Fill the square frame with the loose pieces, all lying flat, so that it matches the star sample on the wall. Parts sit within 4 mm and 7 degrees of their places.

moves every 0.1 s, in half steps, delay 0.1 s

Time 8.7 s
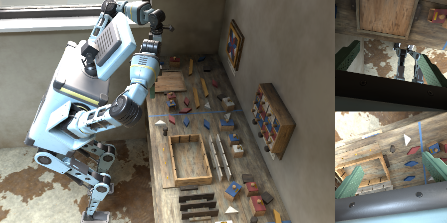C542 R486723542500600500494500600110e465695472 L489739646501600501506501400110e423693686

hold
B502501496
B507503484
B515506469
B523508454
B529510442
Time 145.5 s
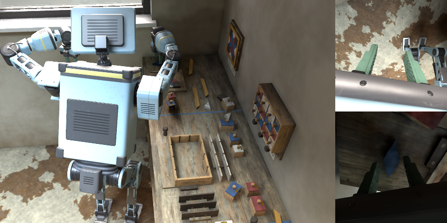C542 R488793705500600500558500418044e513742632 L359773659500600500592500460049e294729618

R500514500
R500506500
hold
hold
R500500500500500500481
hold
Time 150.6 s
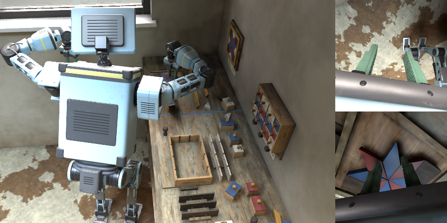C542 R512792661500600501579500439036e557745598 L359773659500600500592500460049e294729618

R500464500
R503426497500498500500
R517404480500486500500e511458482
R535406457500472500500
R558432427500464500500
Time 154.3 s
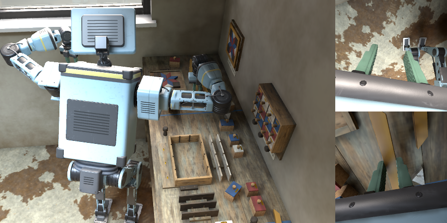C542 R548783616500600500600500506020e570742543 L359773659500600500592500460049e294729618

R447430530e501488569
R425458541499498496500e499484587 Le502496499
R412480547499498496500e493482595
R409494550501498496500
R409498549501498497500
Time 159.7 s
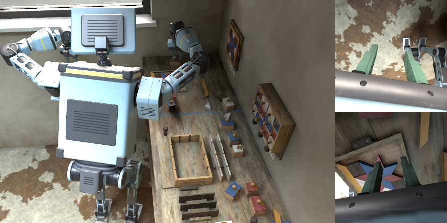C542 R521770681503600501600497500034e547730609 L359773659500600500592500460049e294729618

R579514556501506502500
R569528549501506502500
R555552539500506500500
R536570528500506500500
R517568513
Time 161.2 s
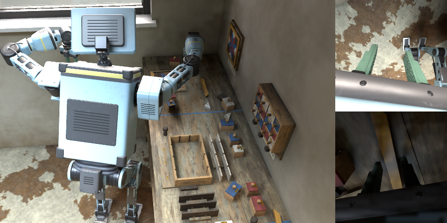C542 R543795696499600501600501492034e537742619 L359773659500600500592500460049e294729618

hold
R500500500500500500480
hold
hold
hold
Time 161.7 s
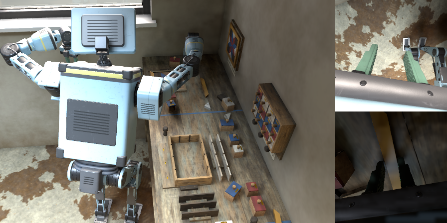C542 R543796697500600501600501492021e537742619 L359773659500600500592500460049e294729618

hold
R500500500500500500491
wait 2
R500464500
R500428500
R500404500500494500500
R497406497500488500500
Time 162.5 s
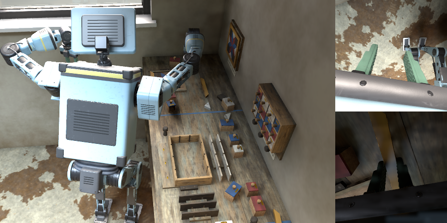C542 R543786697500600501600501492020e537739619 L359773659500600500592500460049e294729618

R492418488502476499500
R485440473502466499500
R479462461500462500500
R471474450501460502500
R468486445503462501500
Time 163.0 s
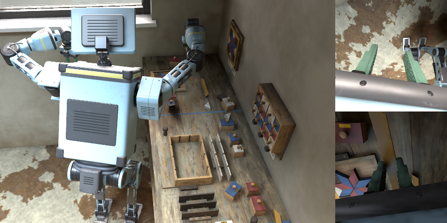C542 R539769690500600502598500520020e541730614 L359773659500600500592500460049e294729618

R467492443502462499500
R467498443502462499500
R467500443500462500500e534498455
R467502443500462500500
R467500443502462499500
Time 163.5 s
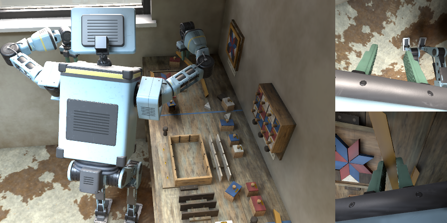C542 R531767675500600505585498553020e553731602 L359773659500600500592500460049e294729618

R467500443502462499500
R467500443500460500500
R467500443500460500500
R467500443502462499500
R467500443502462499500
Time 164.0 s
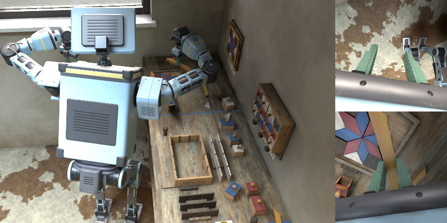C542 R522767659499600507560495580020e560732592 L359773659500600500592500460049e294729618

R467500443502462499500
R468500445501462497500
R467502443501462497500
R467506443501462497500
R468512445501462497500e511502475
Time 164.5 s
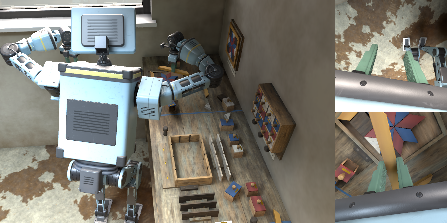C542 R513768644499600509528492596020e563733584 L359773659500600500592500460049e294729618

R471522449501462497500e511504475
R473534454503462497500e510508478
R482552470503464497500
R491566486502468499500
R498568494500482500500
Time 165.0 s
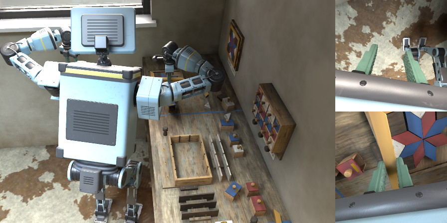C542 R506777633499599511493489599020e566736579 L359773659500600500592500460049e294728618

R499558498
R500534500
R500512500
hold
hold
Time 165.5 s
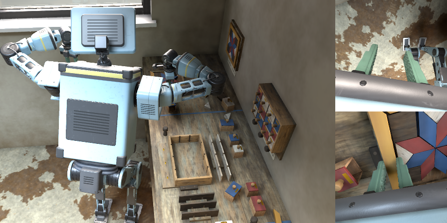C542 R506788632498599511488489599020e566740577 L359773659500600500592500460049e294728618

R500506500
R502512499500498500500
R502516499
R501518502
R500512506
R499504509
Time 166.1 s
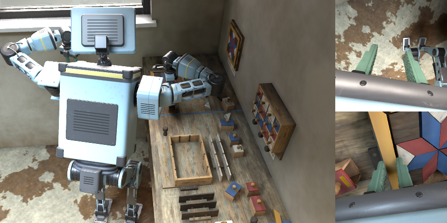C542 R506791632498599511487489599020e567742577 L359773659500600500592500460049e294728618

R498500507
R499502503
R500504500
R500506500
hold
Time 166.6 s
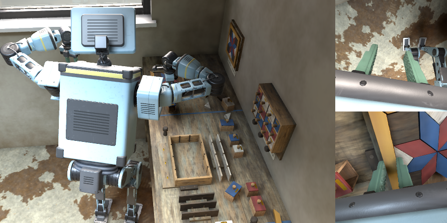C542 R506792634498599511487489599020e566742578 L359773659500600500592500460049e294728618

hold
hold
R500500500500500500510
R500500500500500500506
hold
hold
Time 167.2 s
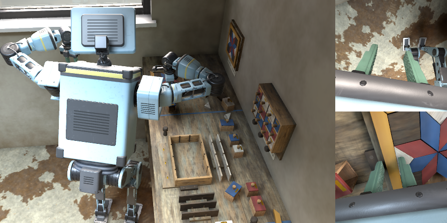C542 R506792634498599511487489599027e566742578 L359773659500600500592500460049e294728618

hold
hold
R500464500500500500531
R504426499500504500500e500468500
R524404496498518501500
R552406492496532501500
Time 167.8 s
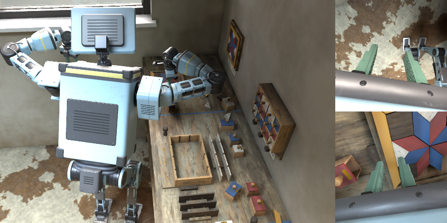C542 R507782634498599511490489599026e566739578 L359773659500600500592500460049e294728618

R587432484495542504500
R615468478495546504500
R631490475495548504500
R632498474494548502500
R631502475494548502500
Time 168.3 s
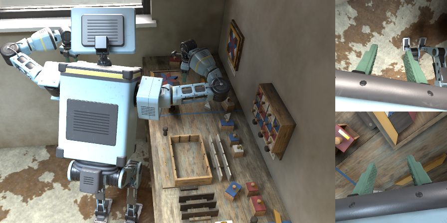C542 R534770628498600507530494595057e570738561 L359773659500600500592500460049e294729618

R633502476494548500500
R633500476496548499500
R629502477496548499500
R629512475496548499500
R621524478495546497500
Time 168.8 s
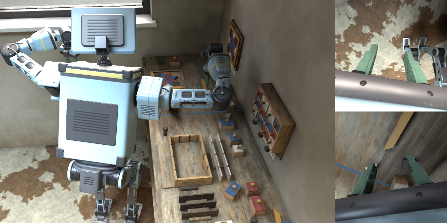C542 R570770622498600503569499573057e570740547 L359773659500600500592500460049e294729618

R593552482497542497500
R558578490497534497500
R527580498497520499500
R509564501
R500536500
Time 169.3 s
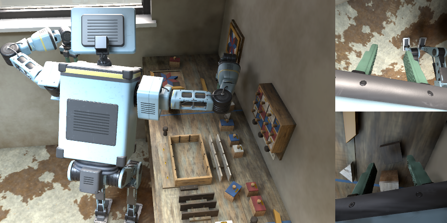C542 R587786618499600500587501549057e570742544 L359773659500600500592500460049e294729618

hold
hold
hold
R501518502
R501534502
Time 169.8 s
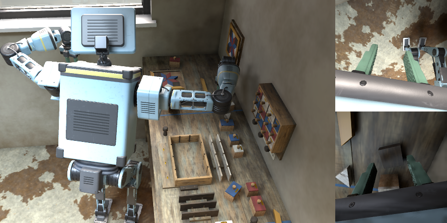C542 R587789618500600500587500549057e570742543 L359773659500600500592500460049e294728618

R500534500
R500522500502500499500
R500514500
hold
hold
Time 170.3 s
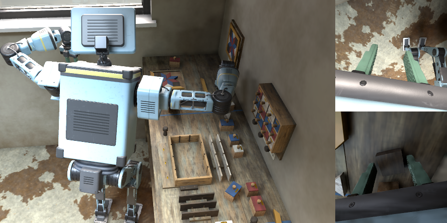C542 R587796618500600501587500549057e570742543 L359773659500600500592500460049e294729618

R500500500500500500480
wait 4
R500500500500500500491
hold
hold
R500466500
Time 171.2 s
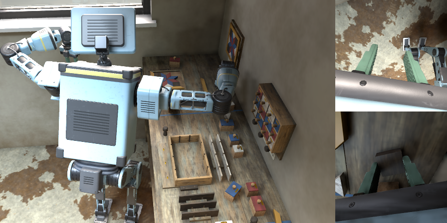C542 R587796618500600501587500549043e570742542 L359773659500600500592500460049e294729618

R498430501
R499406503500502500500
R495404504498504501500
R476414518499506503500
R453430536499510504500
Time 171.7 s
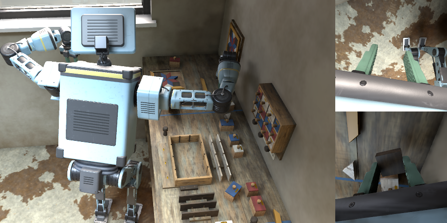C542 R587778619500600501588500548043e570741545 L359773659500600500592500460049e294728618

R433456551497512505500
R420476559497512505500
R417492563497512505500
R417500563500512506500e496494560
R415502563500510506500e494490561
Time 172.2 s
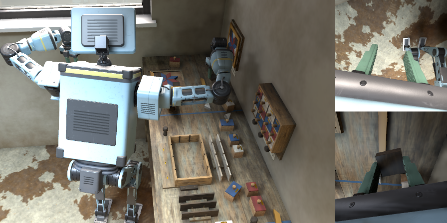C542 R569767632495600499592504539043e570740560 L359773659500600500592500460049e294728618

R415500563500510506500
R415500563500512506500
R417500563497512505500
R417500563497512505500
R416500565499512504500
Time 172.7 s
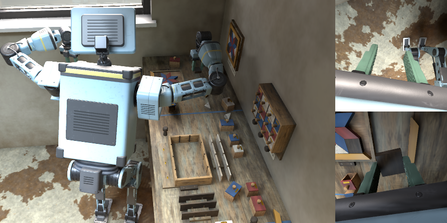C542 R547767649490600499595510529043e566739578 L359773659500600500592500460049e294728618

R416502565500512506500
R417506563500512506500e465492568
R420516559497512505500
R426530556497510505500
R446558541499510504500
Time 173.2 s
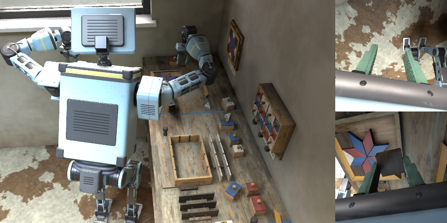C542 R524769666485599498597515518043e557738597 L359773659500600500592500460049e294729618

R471578522499508504500
R489576506
R498560501500502500500
R500532500
R500510500
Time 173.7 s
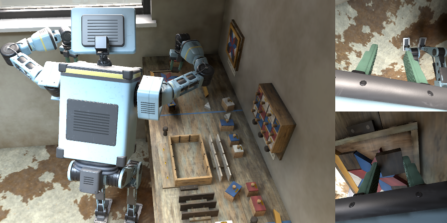C542 R516786672482598498598518512043e554745602 L359773659500600500592500460049e294729618

hold
hold
R501504497501500502500
R501510497
R501518497
R500522500
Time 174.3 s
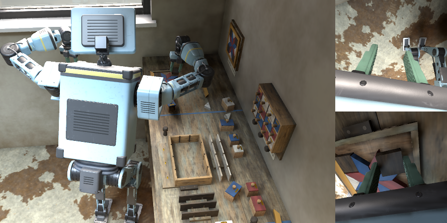C542 R516788671482598498598518512043e555746601 L359773659500600500592500460049e294729618

R497520499
R496516499
R497508499
R497504499
hold
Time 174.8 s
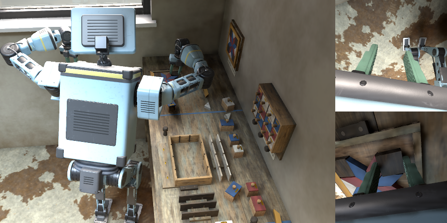C542 R516793671482598498598518512043e555748601 L359773659500600500592500460049e294729618

hold
hold
R500500500500500500510
R500500500500500500506
hold
hold
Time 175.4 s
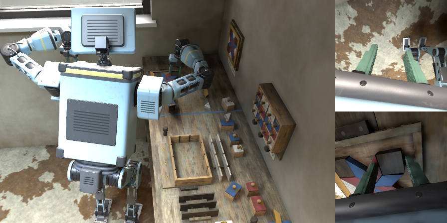C542 R515793671482598498598518512051e555748601 L359773659500600500592500460049e294729618

hold
hold
R500466500
R503430497500500500495
R512404486501504497500
R527402466499508496500
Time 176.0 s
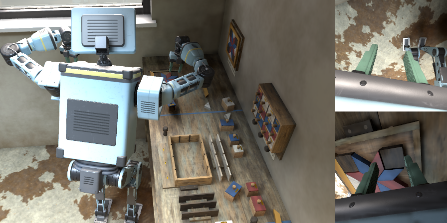C542 R516786671482598498598518512044e555746601 L359773659500600500592500460049e294729618

R549430438499510496500e533468447
R569462415499512496500e548482415
R579486401498512494500
R579496399498512494500
R579502399496512495500
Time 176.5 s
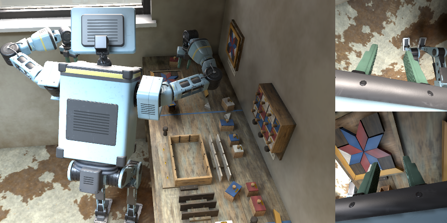C542 R530770653486599500599514503044e564739584 L359773659500600500592500460049e294728618

R581502398497512497500
R579500399499512496500
R579500399498512494500
R581500398498512494500
R579500401498512494500
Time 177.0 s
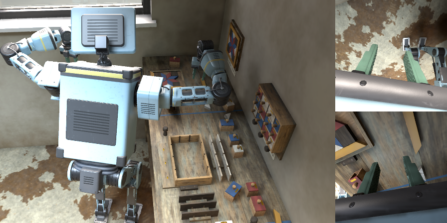C542 R552770625490600500599510491044e570740553 L359773659500600500592500460049e294728618

R579500401498514494500
R579500401498514494500e481506403
R579500399499512496500e474502407
R579502399501512496500e466476408
R579512401500512494500e457450407
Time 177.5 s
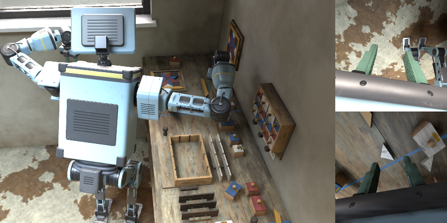C542 R573770598495600500598505479044e566741526 L359773659500600500592500460049e294729618

R573526407500512494500e456448424
R554552432500510494500
R532574462499508496500
R514576485499506498500
R504560494
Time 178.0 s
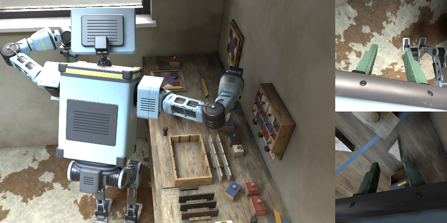C542 R589781578499600500595501469044e557732508 L359773659500600500592500460049e294729618

R500534500
hold
R499500503
hold
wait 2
R497518499
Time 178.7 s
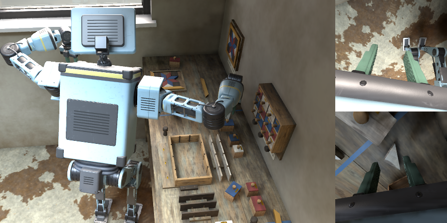C542 R590789577500600501595501468044e556732507 L359773659500600500592500460049e294729618

R497534499
R497532499e503510501
R498522501
R500514500
hold
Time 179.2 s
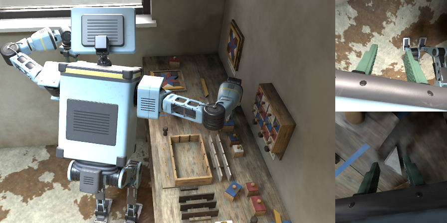C542 R589795577500600501595501468044e556733507 L359773659500600500592500460049e294728618

hold
R500500500500500500480
hold
hold
hold
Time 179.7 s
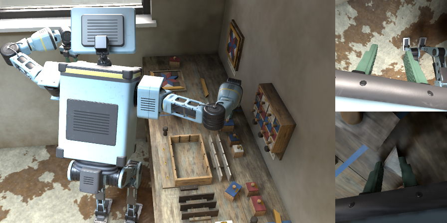C542 R589796577500600501595501468030e556733507 L359773659500600500592500460049e294728618

hold
R500500500500500500492
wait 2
R500464500
R500428500
R498406501498496501500e501494502
R492406509498490501500e505496509
R474432531497478499500e514498523
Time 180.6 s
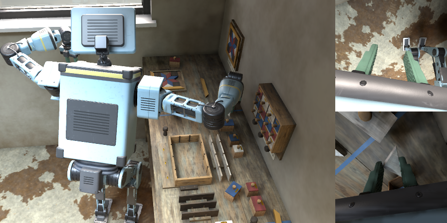C542 R589783577500600500595501469030e556732507 L359773659500600500592500460049e294728618

R453466551494468500500e522502537
R441486563494462500500e529508551
R440496568494460502500e530514553
R442498567494462502500
R439500566494462502500
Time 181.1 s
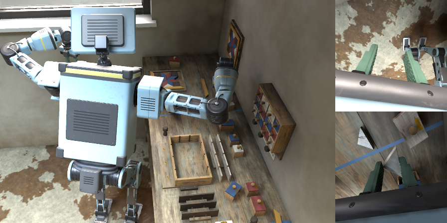C542 R577773590500600496600499498030e562733518 L359773659500600500592500460049e294728618

R439502566496462501500
R441502563495462504500
R441500565495462504500
R440500568495462504500
R439500566495464504500
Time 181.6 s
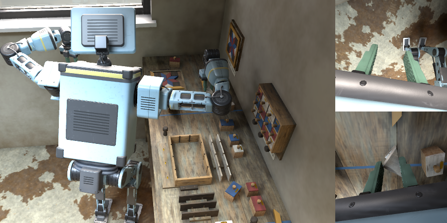C542 R561773608501600491594502533030e569738538 L359773659500600500592500460049e294728618

R439500566495462504500
R441500563495462504500e499518595
R439502566495462504500e492504593
R439500566495464504500e486494593
R439500566496462506500e481490590
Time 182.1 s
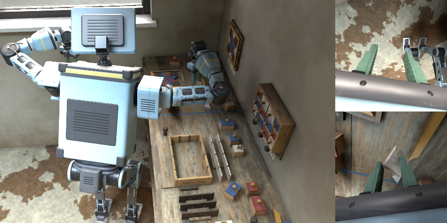C542 R545773625502599487577507563030e570743564 L359773659500600500592500460049e294729618

R441500565496462506500e477490583
R441500565494462506500e471488585
R439502564494464506500e467478580
R439502564494464508500e463468575
R439496566496462508500e460454572
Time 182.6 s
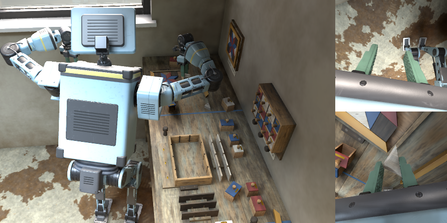C542 R528774643502598481550515585030e562740588 L359773659500600500592500460049e294729618

R441500565496462508500e451454569 Le500500500
R441500565496464508500e446452566
R441502565494464508500e439452564
R441502565494464508500e433470566
R443510563494464508500e430488565
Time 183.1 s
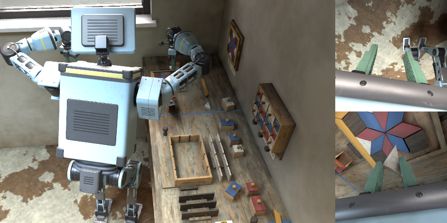C542 R512773661502597477516523596030e548727607 L359773659500600500592500460049e294728618

R451530551496466508500e443500550
R466550538496472508500e456514539
R483560518497484505500e480524521
R496558506501494502500
R502534499
